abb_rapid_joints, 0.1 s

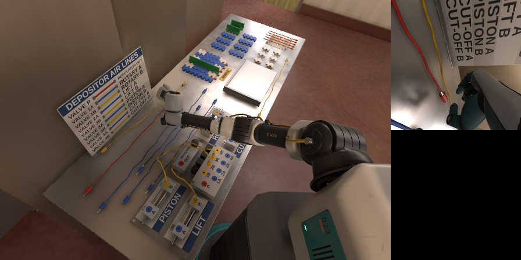R joints 15 39 59 -16 -55 18, 402 -706 884, -35 -60 -72, 86 -50 0, 11, tips 17 28 106, 17 66 108, 6 44 74, -10 40 66, -22 39 59. Torso joints 411. Base. Camera 334 62 1688, -6 -58 -81, -100 0 7
MoveAbsJ [15.0,39.1,59.0,-16.1,-54.7,18.4], vmax, fine, tool0;
g_MoveTo 11.4;
Set_thumb [17.5,28.2,106.3];
Set_index [17.4,65.7,107.5];
Set_middle [6.3,43.5,74.1];
Set_ring [-9.7,39.9,66.5];
Set_little [-21.6,38.9,59.1];
Set_torso [411.3];
Set_base [0.0,0.0,0.0];

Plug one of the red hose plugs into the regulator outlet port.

MoveAbsJ [16.7,37.1,52.7,-19.3,-49.7,20.1], vmax, fine, tool0;
g_MoveTo 11.7;
Set_thumb [17.2,27.7,106.6];
Set_index [17.3,65.4,107.5];
Set_middle [6.3,43.8,73.8];
Set_little [-21.4,38.9,59.2];
Set_base [0.1,0.0,0.0];
